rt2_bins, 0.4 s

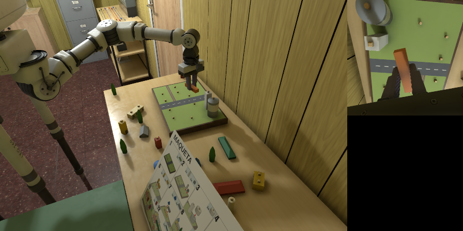R 829 91 146, -1 -1 -100, -91 -41 1, 19. Base. Camera 646 -781 686, 8 78 -62, 98 -16 -8

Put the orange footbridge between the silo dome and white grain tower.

0 175 87 140 129 128 78 255 128 128 128
